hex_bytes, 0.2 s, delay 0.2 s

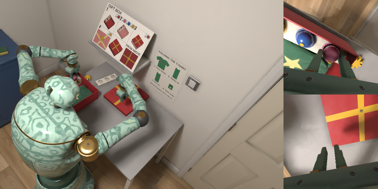R 59 1158 889, 0 100 1, 66 0 75, 19. L -328 1228 1114, 0 100 -1, 44 1 90, 40. Base. Camera 2097, 13 77 63, 99 -16 0

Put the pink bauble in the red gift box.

800800800800800800D43800807835800800800A57800800800
